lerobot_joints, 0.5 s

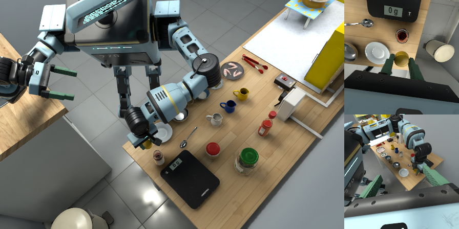R joints 107 32 -34 103 -64 85 -30, 442 -69 1224, -9 86 -51, 96 21 17, 110. L joints 130 31 -104 93 -81 82 100, 538 150 929, 0 1 -100, 63 -77 -1, 38. Torso joints 394. Camera 937 337 1877, -49 -8 -87, -2 100 -8
{"right_j1.pos": 106.6, "right_j2.pos": 32.2, "right_j3.pos": -34.2, "right_j4.pos": 103.2, "right_j5.pos": -63.6, "right_j6.pos": 84.9, "right_j7.pos": -30.1, "right_grip.pos": 100, "left_j1.pos": 129.6, "left_j2.pos": 30.9, "left_j3.pos": -104.4, "left_j4.pos": 93.4, "left_j5.pos": -80.7, "left_j6.pos": 81.9, "left_j7.pos": 100.0, "left_grip.pos": 35, "t1.pos": 393.9}

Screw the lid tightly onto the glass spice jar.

{"right_j1.pos": 107.1, "right_j2.pos": 32.1, "right_j3.pos": -34.2, "right_j4.pos": 103.0, "right_j5.pos": -63.5, "right_j6.pos": 85.1, "right_j7.pos": -29.9, "right_grip.pos": 100, "left_j1.pos": 131.0, "left_j2.pos": 31.7, "left_j3.pos": -106.5, "left_j4.pos": 90.0, "left_j5.pos": -78.9, "left_j6.pos": 81.3, "left_j7.pos": 105.6, "left_grip.pos": 26, "t1.pos": 391.8}
